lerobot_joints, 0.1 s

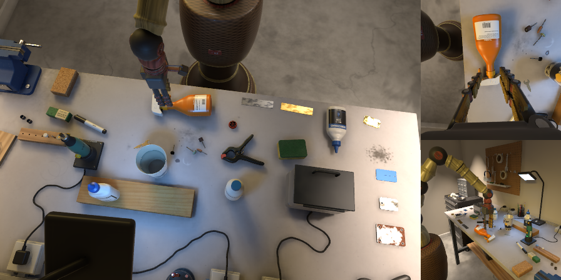R joints 14 20 10 107 1 45 70, 550 -126 112, -3 2 -100, 100 9 -3, 46. Torso joints 249. Camera 1000 92 988, -33 -5 -94, -14 99 0
{"j1.pos": 14.2, "j2.pos": 20.2, "j3.pos": 9.6, "j4.pos": 106.8, "j5.pos": 1.4, "j6.pos": 45.1, "j7.pos": 69.6, "grip.pos": 35, "t1.pos": 248.8}

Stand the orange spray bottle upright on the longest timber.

{"j1.pos": 18.5, "j2.pos": 21.9, "j3.pos": 9.4, "j4.pos": 105.0, "j5.pos": 9.8, "j6.pos": 48.0, "j7.pos": 58.4, "grip.pos": 35, "t1.pos": 248.8}
